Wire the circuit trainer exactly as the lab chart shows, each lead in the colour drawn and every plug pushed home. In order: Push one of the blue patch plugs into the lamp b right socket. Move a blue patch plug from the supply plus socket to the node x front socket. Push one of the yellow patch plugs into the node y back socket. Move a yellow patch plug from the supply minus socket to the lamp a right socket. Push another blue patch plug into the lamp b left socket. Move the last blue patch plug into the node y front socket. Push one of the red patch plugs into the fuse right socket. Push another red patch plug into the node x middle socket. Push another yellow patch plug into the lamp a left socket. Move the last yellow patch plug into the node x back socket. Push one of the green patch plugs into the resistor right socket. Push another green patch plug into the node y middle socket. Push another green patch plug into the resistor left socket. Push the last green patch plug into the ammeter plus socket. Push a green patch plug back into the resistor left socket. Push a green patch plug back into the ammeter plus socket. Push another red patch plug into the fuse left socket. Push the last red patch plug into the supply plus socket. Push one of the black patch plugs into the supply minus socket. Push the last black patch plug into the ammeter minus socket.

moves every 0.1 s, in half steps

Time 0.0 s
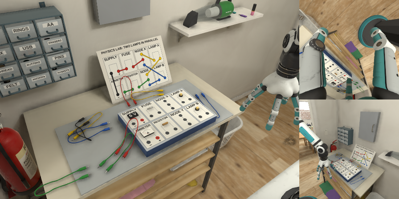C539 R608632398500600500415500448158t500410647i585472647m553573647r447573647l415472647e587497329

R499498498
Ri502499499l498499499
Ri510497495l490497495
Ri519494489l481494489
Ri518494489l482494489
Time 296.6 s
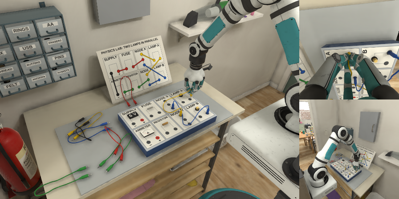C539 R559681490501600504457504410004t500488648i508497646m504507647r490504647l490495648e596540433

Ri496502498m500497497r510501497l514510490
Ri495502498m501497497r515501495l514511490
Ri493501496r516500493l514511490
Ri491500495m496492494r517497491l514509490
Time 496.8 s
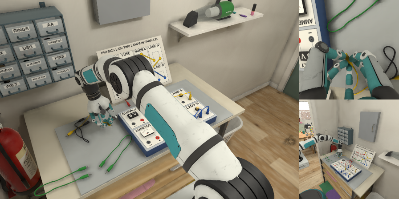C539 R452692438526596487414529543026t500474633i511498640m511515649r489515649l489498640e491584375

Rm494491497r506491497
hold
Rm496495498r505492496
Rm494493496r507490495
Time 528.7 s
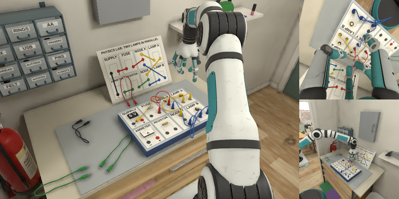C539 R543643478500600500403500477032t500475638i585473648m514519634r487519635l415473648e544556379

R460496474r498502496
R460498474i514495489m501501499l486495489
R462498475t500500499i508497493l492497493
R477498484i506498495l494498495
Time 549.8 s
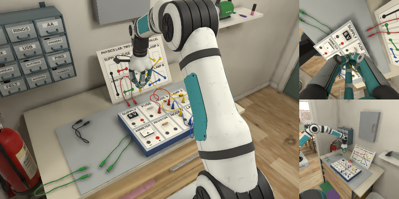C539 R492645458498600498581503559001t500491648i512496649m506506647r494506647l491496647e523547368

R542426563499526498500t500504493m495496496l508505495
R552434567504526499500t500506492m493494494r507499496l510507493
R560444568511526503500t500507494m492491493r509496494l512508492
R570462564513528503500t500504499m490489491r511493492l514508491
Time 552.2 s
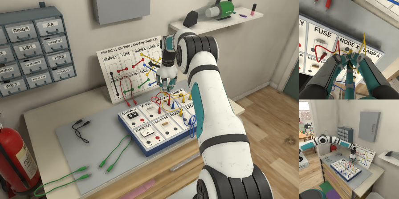C539 R524674484500600500600500505005t500491648i511496648m508508648r495510648l490498647e534575389

hold
R502502491
R503510481
R503516474
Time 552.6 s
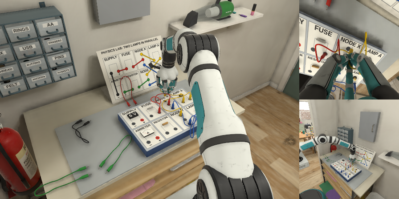C539 R525676482500600500600500505005t500490647i511496648m508508647r495509648l490498647e535574389

R505518472
R504516478
R503510489m496497498
Rl504500498
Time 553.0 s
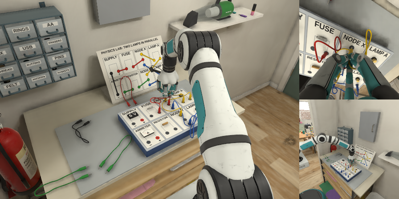C539 R525679479500600500600500505005t500490647i511496648m507508648r495510648l490498647e535571387

hold
hold
R505502495
R508506490
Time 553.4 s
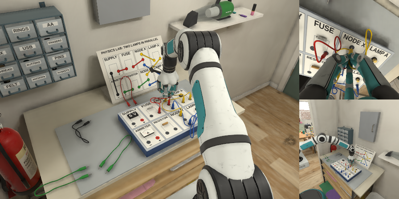C539 R526679478500600500600500505005t500490647i511496648m507508648r495510648l490498647e535571387

R506506492
R505504495
R503506497
R503506495
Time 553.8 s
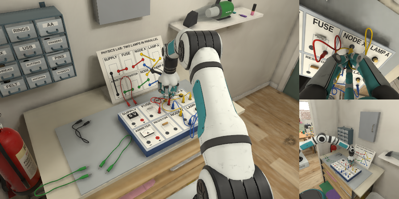C539 R526680478500600500600500505004t500490647i510495648m507508647r494509647l490498647e535571387

R503506495
R503508497
R501508498
R499508498
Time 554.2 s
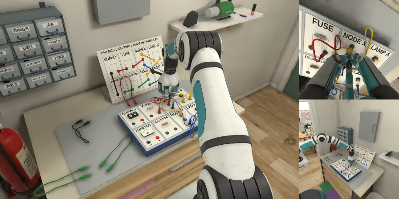C539 R527680478501600500600499505004t500491647i510496648m507508647r494508647l491496647e535571387

R495506505
R490506515
R486504523
R486504523t500504498i494502496m497496497r504494497l505502497
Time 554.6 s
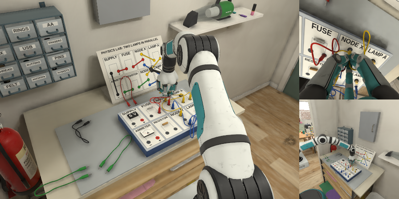C539 R525680481501600500600499505003t500491647i509497647m506508647r495508647l491497647e534574389

R489504513t500506497i495501497m495493495r505491495l508503496
Rt500508496i494502497m494491494r507489493l510504494
Rt500510495i492502496m492490492r507487492l511505493
Rt500512493i489503494m490488490r508486489l513506492
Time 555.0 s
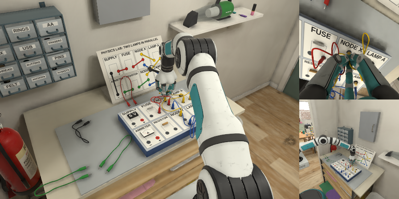C539 R523681483500600500600500505001t500492647i508497647m506507647r495507647l492497646e534577390

R501500498t500514491i487504492m489488489r508485489l514506491
hold
R501506498
R501512498
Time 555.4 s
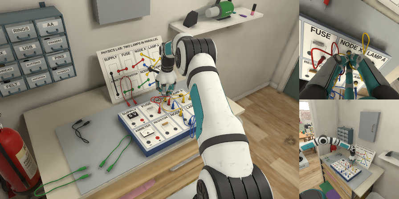C539 R524681483500600500600500505001t500492646i508497647m506507646r495508647l492498646e534577390

R501516498
R499520498t500502499i497501498m497497498r502496498l502501499
R499522498t500503498i496502497m495495497r502494497l504501498
R501524496t500504498i494502496m493493496r504491496l505502496
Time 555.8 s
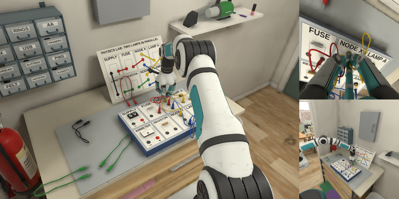C539 R523683483500600500600500505002t500492646i508497646m506507647r495508647l492497647e534579390

R501520498t500506496i491503495m492491495r505489494l508502495
R499522498t500508496i490504494r506487493l509503494
R499526496t500510495i488505493m490490493r507486492l511504493
R498528494
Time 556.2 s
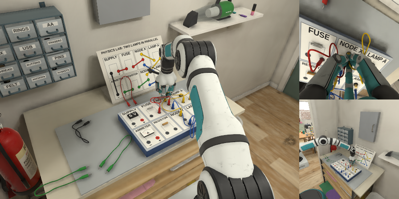C539 R523683483500600501600500505001t500492647i508497646m505507647r495507647l492497646e534579391

R500528494
R503530495
R503530497
R503530497
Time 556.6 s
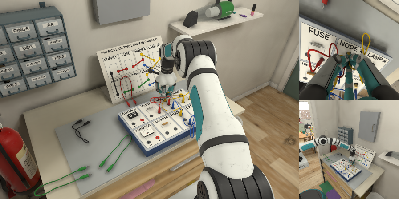C539 R523683483500600501600500505001t500492647i508497646m505507647r494507647l492497646e534579391

Rt500504498i497502498m497497497r503497496l504502499
R501532496t500505497i495503497m497496496r504496496l506504498
R501532496498500501500t500507496i494504496m496496496r505496496l508505497
Rt500508494i492504495m495493494r507492493l510505496
Rt500509494i491504495m494491494r509489492l512505494
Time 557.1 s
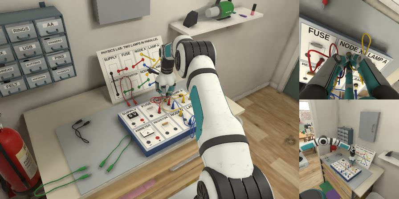C539 R523683483500600501600500505002t500493646i508498646m505508646r494509647l491498647e534579391

Rt500510494i489503494m493489493l514506491
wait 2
Rt500489500i508498501m505507501r495506501l492498501
hold
Rt500488499r495506500l492498501
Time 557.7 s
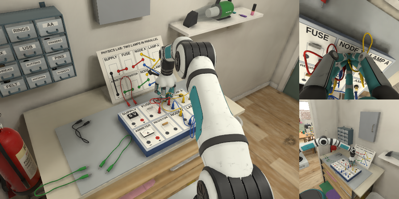C539 R523687483500600500600500505014t500485645i513497646m509512646r491512646l486496648e534580391

R501512498t500488499i508498500m504507500r495507500l492497500
Rt500492501i508497500m505507500r495507500l492497500
Rt500495502i507497500m505507500l493497500
Rt500499502i506497500m504505501l496498500
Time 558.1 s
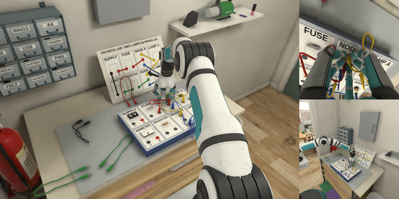C539 R524687483500600500600500505030t500475646i521494646m513517645r486519646l479494648e534580391

Ri503498500l498499499
Rl499499499
hold
hold
R501470498
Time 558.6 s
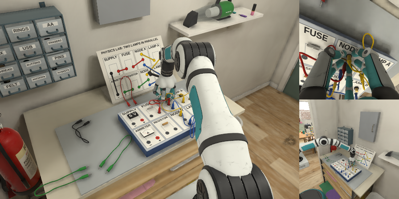C539 R524687483500600500600500505032t500476646i523492646m513518646r486520646l478493646e534580391

R501444498
R499434498
R499442498
R499442498
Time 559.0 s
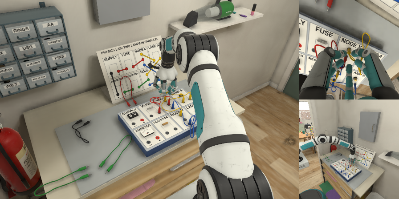C539 R524674483500600500600500505033t500476646i523492646m514520646r486520646l477493647e534574389

R501440498
R501432498
R499424498
R499420498
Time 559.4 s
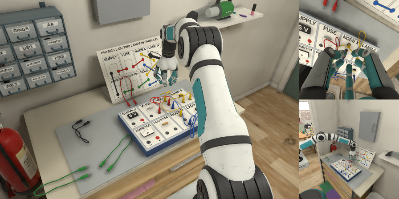C539 R523659483500600500600500505033t500476646i523492646m514520646r486520646l477493647e534567386

R499418498
R501418498502500501500
R501424498506500500500
R501452498
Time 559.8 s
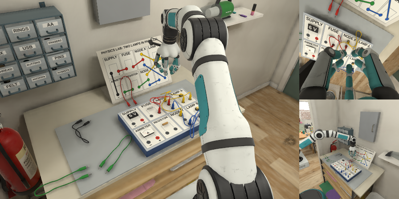C539 R524643483500600503600500505033t500476646i523492646m514520646r486520646l477493647e535560382

hold
R499500498500500500500
hold
hold
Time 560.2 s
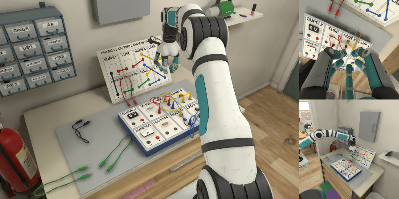C539 R523643483500600503600500505033t500476646i523492646m514520646r486520646l477493647e535559381

R497498488t500501497i531490507m500500492r500500492l469490506
R491498482t500499489i590471483m502503489r498503489l410471482
R488496478t500498487
R489498476m502502493r498502493
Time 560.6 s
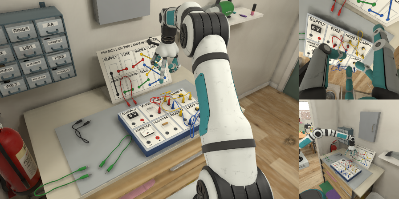C539 R521643479500600503600500505036t500475635i602467639m515521636r485521636l399467638e534557379

R489498476i519494486l482494488
R488498480l493498495
R492498488t500500499i503499497m500500499l498499499
Rl498499498
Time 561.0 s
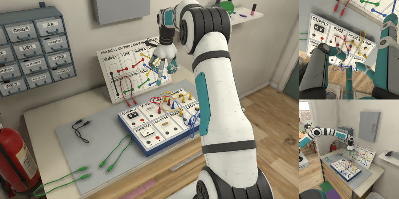C539 R520642476500600503600500505036t500474633i610464632m516521633r485521633l387463629e533553376

hold
hold
Rt500499500l496499497
Ri506498494l494498494
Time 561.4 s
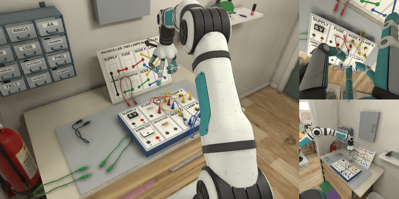C539 R520643476500600503600500505036t500474632i611464631m516521633r485521633l389464631e533553377

Ri498501502l501501501
Ri485505512l516505512
Ri484505513l516505512
Ri484505512l516505511
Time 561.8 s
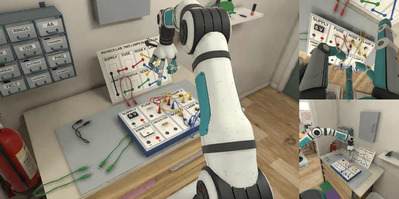C539 R520643476500600503600500505036t500474632i601467640m516521633r485521633l401468640e533553377

Ri483505510l517506509
Ri482506509l518506509
Ri482506508l518506508
Ri481506507l519506506
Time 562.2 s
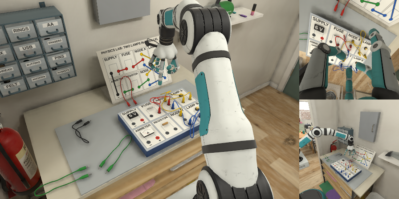C539 R520643476500600503600500505036t500474632i581474650m516521633r485521633l420474649e533553377

Ri481506505l519506505
Ri481506504l519506504
Ri485505502l519506502
Ri487504501l517505501
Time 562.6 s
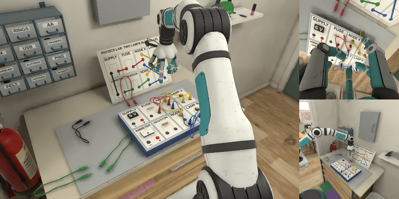C539 R520643476500600503600500505036t500474633i560480655m516521633r485521633l442481654e533553377

R498498492i490503500l513504500
R486498471501496502500i492503499l510503499
R469498446499492502500i493502499l507503498
R454496424496488501500i493502499l506502498
